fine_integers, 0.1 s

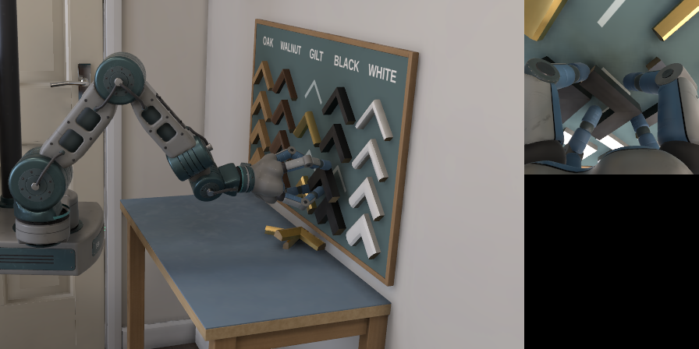R 669 -45 196, 96 29 -3, 23 -67 71, 84, tips 0 -50 157, 33 0 155, 0 53 158, -33 0 155. Base. Camera 406 -1628 641, 9 96 -27, 100 -7 5
66938,-4515,19550,17475,10582,19180,8438,0,-5027,15717,3348,0,15451,0,5312,15770,-3320,0,15471,0,0,0

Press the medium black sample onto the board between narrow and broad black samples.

67304,-4095,20022,17072,10345,19557,6995,0,-3791,15522,3318,0,15440,0,3356,15443,-3314,0,15477,6,5,2
